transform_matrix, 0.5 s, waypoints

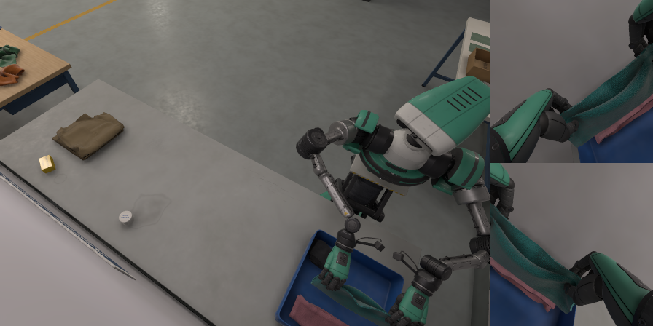R 672 -78 215, 34 4 -94, 93 10 35, 4, tips 17 40 122, 21 60 126, 4 59 125, -13 54 122, -28 56 109. L 673 126 214, 35 -3 -94, -93 9 -35, 3, tips 16 -40 123, 21 -59 126, 4 -58 125, -13 -52 122, -27 -53 109. Base. Camera 980 -306 1161, -51 -25 -82, -50 86 5
right matrix: -0.104 0.933 0.343 0.672 0.995 0.098 0.035 -0.078 -0.001 0.345 -0.939 0.215; gripper: 0.004; thumb: 0.017 0.040 0.122; index: 0.021 0.060 0.126; middle: 0.004 0.059 0.125; ring: -0.013 0.054 0.122; little: -0.028 0.056 0.109
left matrix: -0.100 -0.931 0.352 0.673 -0.995 0.095 -0.032 0.126 -0.004 -0.353 -0.936 0.214; gripper: 0.003; thumb: 0.016 -0.040 0.123; index: 0.021 -0.059 0.126; middle: 0.004 -0.058 0.125; ring: -0.013 -0.052 0.122; little: -0.027 -0.053 0.109
base: 0.000 0.000 0.000

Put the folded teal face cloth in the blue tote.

right matrix: -0.104 0.959 0.265 0.670 0.995 0.100 0.027 -0.094 0.000 0.266 -0.964 0.070; gripper: 0.000; thumb: 0.017 0.052 0.119; index: 0.021 0.050 0.122; middle: 0.005 0.055 0.124; little: -0.028 0.055 0.110
left matrix: -0.101 -0.958 0.267 0.669 -0.995 0.098 -0.025 0.111 -0.002 -0.268 -0.963 0.071; gripper: 0.000; thumb: 0.017 -0.053 0.118; index: 0.020 -0.047 0.122; middle: 0.005 -0.054 0.124; ring: -0.013 -0.051 0.122; little: -0.027 -0.054 0.109
